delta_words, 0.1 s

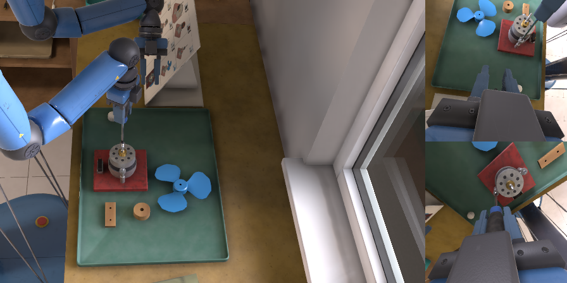R -91 1192 1045, -1 100 0, -37 -1 -93, 28. L -27 1210 1201, 7 74 -66, -100 0 -10, 28. Base. Camera 1399, 10 77 63, 99 -13 0

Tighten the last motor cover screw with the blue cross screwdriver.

R up 6 ccw 1 close 28 L right 0 B500500500
